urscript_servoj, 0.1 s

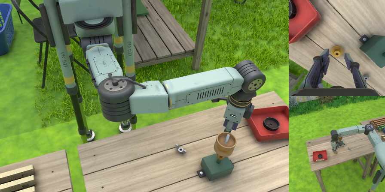R joints 5 101 -88 96 -79 91 -134, 608 366 56, 0 0 -100, 71 -70 0, 44. Torso joints 619. Base. Camera 1067 -59 808, -66 19 -72, 27 96 0
servoj([0.0843, 1.7646, -1.5317, 1.6721, -1.3768, 1.5893, -2.3393])
rq_move(162)
set_torso([0.619])
set_base([0.000, 0.000, 0.0000])

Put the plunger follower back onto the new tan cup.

servoj([0.0851, 1.7612, -1.5346, 1.6741, -1.3802, 1.5854, -2.3390])
set_base([0.000, 0.000, -0.0002])
